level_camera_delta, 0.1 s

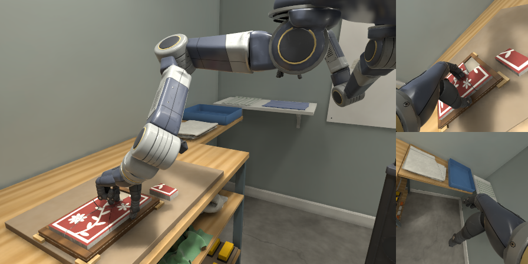R 425 76 1152, 0 100 0, -54 0 84, 96, tips 15 -12 123, 21 106 124, 4 106 125, -13 107 122, -28 104 102. L -181 335 499, -14 99 8, 77 16 -61, 59, tips 15 -10 124, 24 -84 126, 7 -84 125, -10 -41 63, -21 -39 57. Base. Camera 1253, 0 29 96, 100 0 0

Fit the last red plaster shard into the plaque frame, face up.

R500500500500500500500 L500500500500500500499t500500500m500500500r500500502l500500502 B500500500
